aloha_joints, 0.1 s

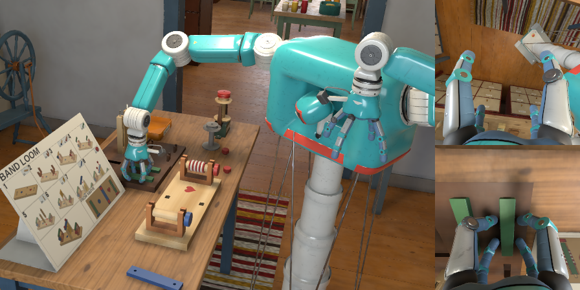R joints 58 72 -93 85 91 -51 37, 424 -460 34, 0 0 -100, 98 -22 0, 48, tips 0 -31 123, 30 0 123, 0 30 123, -31 0 123. L joints 96 75 -60 118 -62 103 -21, 348 271 434, 0 0 -100, 0 -100 0, 126, tips 0 73 123, 73 0 123, 0 -73 123, -73 0 123. Torso joints 547. Base. Camera 1258 755 915, -63 -63 -46, -73 68 6
[1.675, 1.306, -1.045, 2.062, -1.087, 1.802, -0.362, 1.00, 0.000, 0.073, 0.123, 0.073, 0.000, 0.123, 0.000, -0.073, 0.123, -0.073, 0.000, 0.123, 1.016, 1.259, -1.623, 1.482, 1.589, -0.889, 0.651, 0.38, 0.000, -0.031, 0.123, 0.030, 0.000, 0.123, 0.000, 0.030, 0.123, -0.031, 0.000, 0.123, 0.547, 0.000, 0.000, 0.000]

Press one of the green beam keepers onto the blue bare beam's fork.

[1.675, 1.303, -1.046, 2.058, -1.088, 1.803, -0.363, 1.00, 0.000, 0.073, 0.123, 0.073, 0.000, 0.123, 0.000, -0.073, 0.123, -0.073, 0.000, 0.123, 1.011, 1.254, -1.625, 1.477, 1.585, -0.882, 0.654, 0.38, 0.000, -0.031, 0.123, 0.030, 0.000, 0.123, 0.000, 0.031, 0.123, -0.031, 0.000, 0.123, 0.547, 0.000, 0.000, 0.000]
